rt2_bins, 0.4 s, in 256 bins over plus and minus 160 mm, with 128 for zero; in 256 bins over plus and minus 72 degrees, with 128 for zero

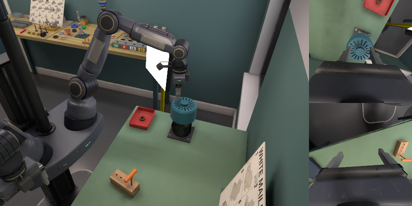R 318 -289 1081, 0 0 -100, 0 100 0, 110. L 463 409 1085, 1 0 -100, -46 89 0, 58. Camera 841 -414 1751, -41 66 -63, 85 52 0

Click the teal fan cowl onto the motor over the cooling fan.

0 128 128 128 128 128 128 0 95 111 148 128 128 128 121
